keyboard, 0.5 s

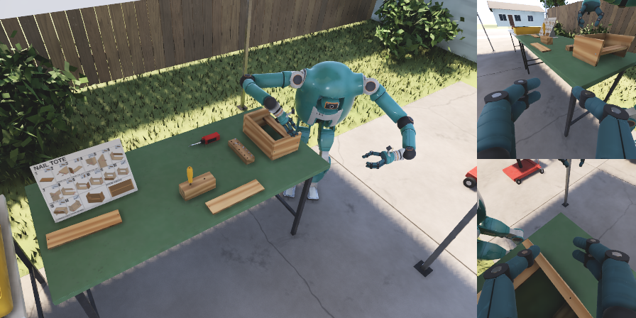R 390 1151 1497, 70 71 -9, -13 0 -99, 51, tips 0 -34 146, 12 34 146, -12 33 147. L 804 1233 1349, -97 25 -4, -3 4 100, 49, tips 0 34 146, 12 -33 146, -12 -33 146. Base. Camera 1359, 3 68 73, 100 -5 0

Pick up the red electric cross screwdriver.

R> a93 r5 w20 k2 q7 j10 z14 thumb 0 -6 0 index 0 7 -1 middle 0 7 0
